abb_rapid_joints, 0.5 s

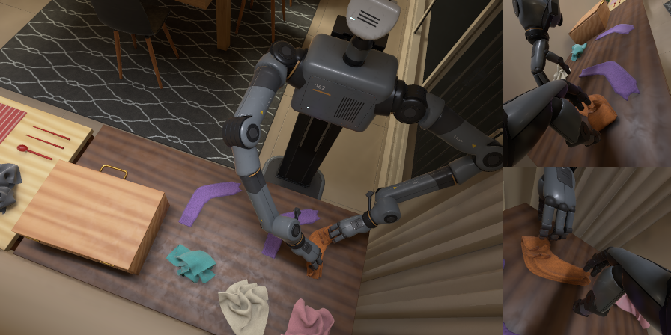R joints 87 24 -125 74 0 13 91, 535 96 896, 2 1 -100, 17 99 1, 60, tips 17 8 123, 27 85 125, 6 85 124, -16 85 121. L joints 16 83 -71 124 20 -12 32, 392 207 873, 5 -6 -100, -62 78 -7, 52, tips 17 -12 124, 27 -81 125, 6 -81 124, -16 -81 121. Torso joints 772. Base. Camera 861 -95 2074, -45 -9 -89, -34 94 8
T_ROB_R: MoveAbsJ [86.8,24.4,-124.7,74.0,-0.2,13.4,90.7], vmax, fine, tool0;
T_ROB_R: g_MoveTo 60.1;
T_ROB_R: Set_thumb [17.0,8.2,123.1];
T_ROB_R: Set_index [27.0,84.9,124.9];
T_ROB_R: Set_middle [5.6,84.9,124.4];
T_ROB_R: Set_ring [-16.0,85.2,121.4];
T_ROB_L: MoveAbsJ [16.3,83.5,-70.6,124.2,20.2,-12.0,31.9], vmax, fine, tool0;
T_ROB_L: g_MoveTo 52.5;
T_ROB_L: Set_thumb [17.1,-12.1,123.7];
T_ROB_L: Set_index [26.7,-81.4,124.9];
T_ROB_L: Set_middle [5.6,-80.7,124.4];
T_ROB_L: Set_ring [-15.7,-81.1,121.0];
Set_torso [772.4];
Set_base [0.0,0.0,0.0];

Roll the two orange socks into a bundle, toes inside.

T_ROB_R: MoveAbsJ [86.8,24.4,-124.7,74.0,-0.3,13.3,90.7], vmax, fine, tool0;
T_ROB_R: g_MoveTo 60.5;
T_ROB_R: Set_thumb [16.9,8.2,123.1];
T_ROB_R: Set_index [26.9,84.9,124.6];
T_ROB_R: Set_middle [5.6,84.3,124.5];
T_ROB_R: Set_ring [-16.2,85.4,121.4];
T_ROB_L: MoveAbsJ [10.9,81.1,-66.6,122.2,16.5,-10.1,32.9], vmax, fine, tool0;
T_ROB_L: g_MoveTo 41.2;
T_ROB_L: Set_thumb [17.1,-18.0,123.7];
T_ROB_L: Set_index [26.6,-75.4,124.9];
T_ROB_L: Set_middle [5.6,-74.6,124.4];
T_ROB_L: Set_ring [-15.6,-75.1,121.0];
